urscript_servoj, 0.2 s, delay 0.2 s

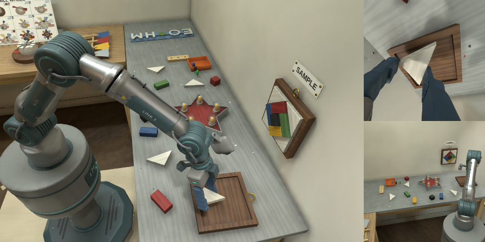R joints 20 35 91 -6 35 17, 657 -247 91, 28 -16 -95, 54 84 2, 57. Torso joints 82. Base. Camera 526 -620 822, 6 70 -72, 100 -8 0
servoj([0.3550, 0.6172, 1.5924, -0.0978, 0.6040, 0.2934])
rq_move(93)
set_torso([0.082])
set_base([0.000, 0.000, 0.0000])

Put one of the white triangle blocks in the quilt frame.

servoj([0.4015, 0.7123, 1.5016, -0.2117, 0.5962, 0.4784])
rq_move(113)
set_base([0.000, 0.000, -0.0002])
